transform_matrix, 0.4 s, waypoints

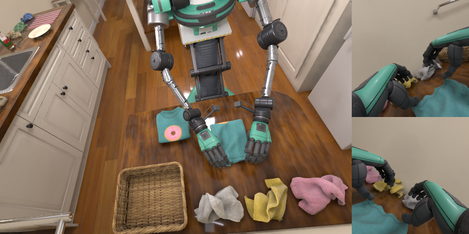R 750 -55 856, 57 34 -74, 76 13 64, 51, tips 15 14 124, 21 80 125, 4 80 125, -13 80 122, -28 83 109. L 747 43 852, 54 -38 -75, -75 19 -64, 52, tips 15 -13 124, 21 -80 125, 4 -80 126, -12 -81 122, -27 -82 109. Base. Camera 990 -120 1556, -56 -13 -82, 7 98 -20
right matrix: -0.321 0.755 0.572 0.750 0.929 0.134 0.344 -0.055 0.183 0.642 -0.745 0.856; gripper: 0.051; thumb: 0.015 0.014 0.124; index: 0.021 0.080 0.125; middle: 0.004 0.080 0.125; ring: -0.013 0.080 0.122; little: -0.028 0.083 0.109
left matrix: -0.389 -0.745 0.542 0.747 -0.903 0.191 -0.384 0.043 0.183 -0.639 -0.747 0.852; gripper: 0.052; thumb: 0.015 -0.013 0.124; index: 0.021 -0.080 0.125; middle: 0.004 -0.080 0.126; ring: -0.012 -0.081 0.122; little: -0.027 -0.082 0.109
base: 0.000 0.000 0.000

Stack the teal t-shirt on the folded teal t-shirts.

right matrix: -0.394 0.857 0.332 0.665 0.906 0.300 0.300 -0.053 0.157 0.418 -0.895 0.862; thumb: 0.015 0.015 0.124; index: 0.022 0.079 0.125; middle: 0.004 0.079 0.125; little: -0.028 0.082 0.109
left matrix: -0.457 -0.838 0.298 0.662 -0.876 0.366 -0.314 0.056 0.154 -0.405 -0.901 0.859; gripper: 0.051; thumb: 0.015 -0.015 0.124; index: 0.021 -0.079 0.125; middle: 0.004 -0.079 0.126; ring: -0.012 -0.080 0.122
